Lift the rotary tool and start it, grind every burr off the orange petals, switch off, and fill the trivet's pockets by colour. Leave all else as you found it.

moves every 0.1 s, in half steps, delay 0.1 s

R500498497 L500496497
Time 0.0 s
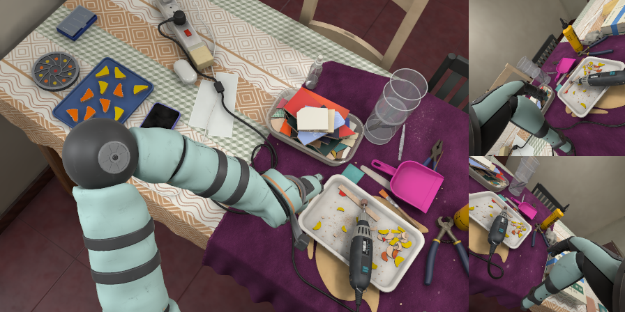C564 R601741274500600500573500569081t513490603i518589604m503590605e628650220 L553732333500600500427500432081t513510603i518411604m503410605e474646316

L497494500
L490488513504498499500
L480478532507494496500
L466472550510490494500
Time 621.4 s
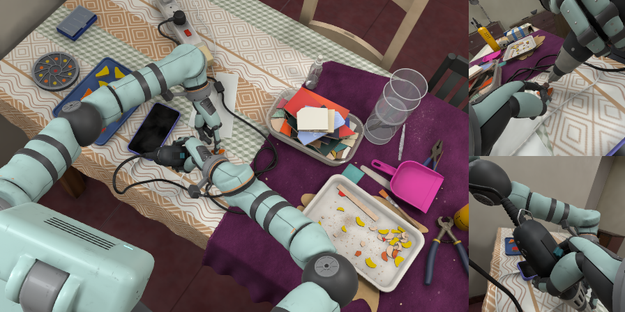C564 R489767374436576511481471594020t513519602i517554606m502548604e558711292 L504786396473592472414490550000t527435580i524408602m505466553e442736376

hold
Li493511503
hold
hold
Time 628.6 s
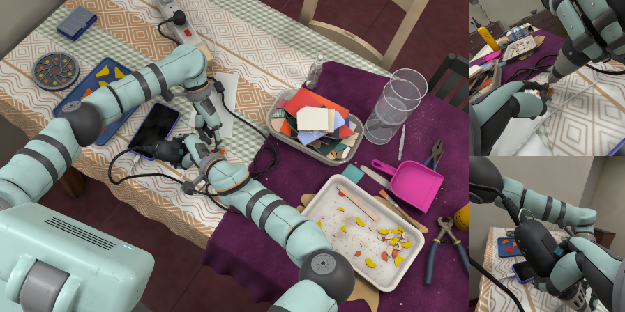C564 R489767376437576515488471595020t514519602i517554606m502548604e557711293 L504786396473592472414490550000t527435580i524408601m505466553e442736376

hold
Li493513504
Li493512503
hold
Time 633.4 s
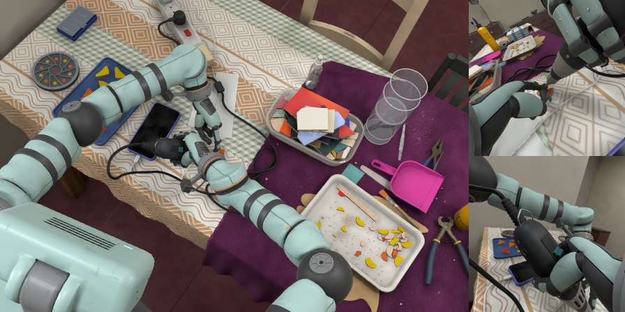C564 R489767378438576518493471595020t513519602i517554606m502548604e556711293 L504786396473592472414490550000t527435580i524408602m505466553e442736376

R501496502502502499500 Li493512503
hold
Li493513503
R500496500
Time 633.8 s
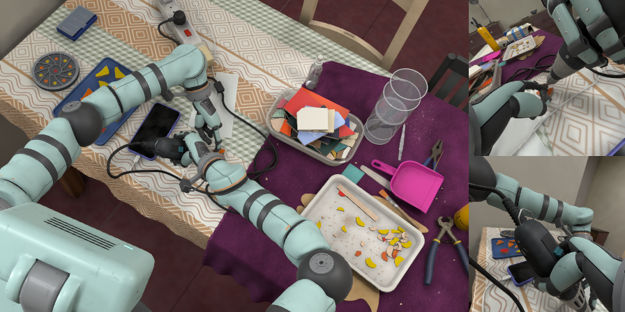C564 R489767378438576519494471595020t514519602i517554606m502548604e556712293 L504786396473592472414490550000t527435580i524408601m505466553e442736376

hold
R501496502
R501496502500500500500
Li494512504
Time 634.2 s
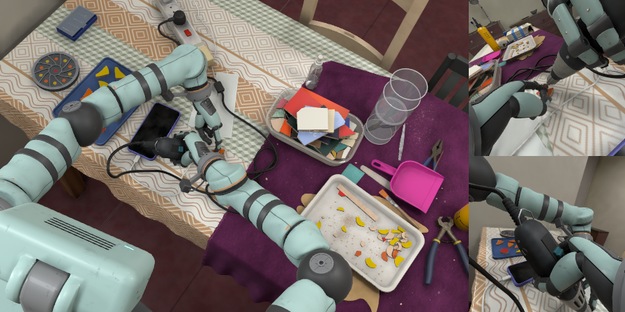C564 R489767379438576519494471595020t514519602i517554606m502548604e556712294 L504786396473592472414490550000t527435580i524408601m505466553e442736376

hold
Li493513504
R500496500499502498500 Li493512504
R501496502
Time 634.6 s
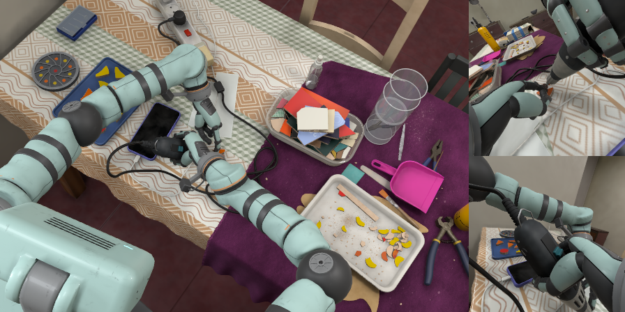C564 R489767379438576519494471595020t514519602i517554606m502548604e556712294 L504786396473592472414490550000t527435580i524408602m505466553e442736376

R501496502500500500500
Li494511503
hold
hold
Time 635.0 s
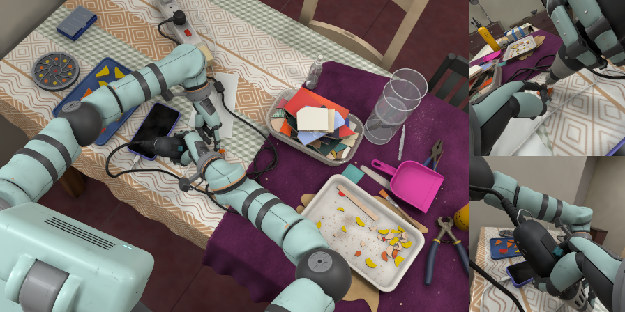C564 R489767379439576520495471596020t513519602i517554606m502548604e556711294 L504786396473592472414490550000t527435580i524408602m505466553e442736376

hold
hold
R500496500500502500500 Li493510503
hold
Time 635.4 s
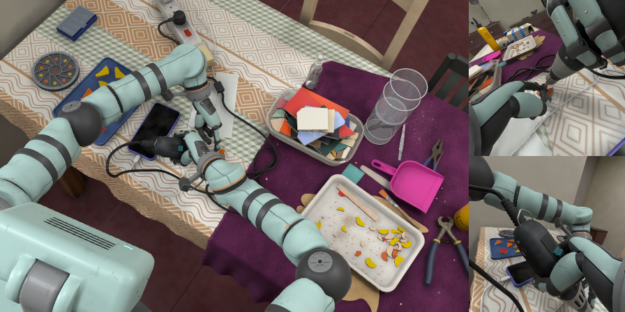C564 R489767379439576520495471596020t513519602i517554606m502548604e556711294 L504786396473592472414490550000t527435580i524408602m505466553e442736376

hold
R501496502
hold
Li494510503
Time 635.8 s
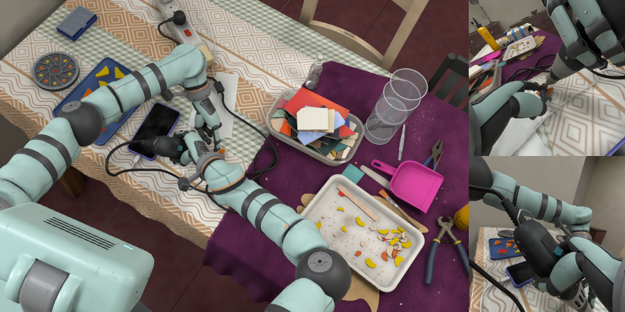C564 R489767379439576520496471596020t513519602i517554606m502548604e556711294 L504786396473592472414490550000t527435580i524407602m505466553e442736376

hold
Li494510502
hold
hold
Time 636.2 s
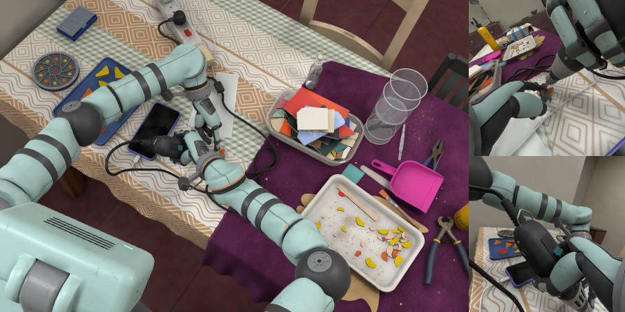C564 R489767379439576520496471596020t513519602i517554606m502548604e556711294 L504786396473592472414490550000t527435580i524407602m505466553e442736376

R501496502 Li493511503
R501496502502502499500
Li493512503
R502496499500500500500
